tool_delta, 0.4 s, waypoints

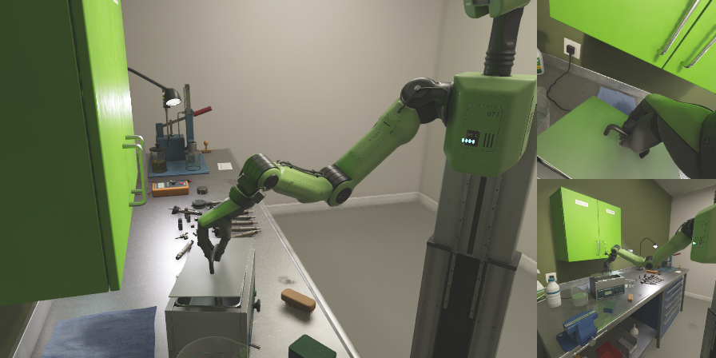R -119 477 831, -1 99 -14, -100 -1 2, 0, tips 15 42 124, 21 54 125, 4 50 124, -12 49 122. Camera 701, 0 33 94, 100 -1 0

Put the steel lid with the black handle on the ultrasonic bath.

R496499521498500497500t501512495i499490496m500499499r500499499
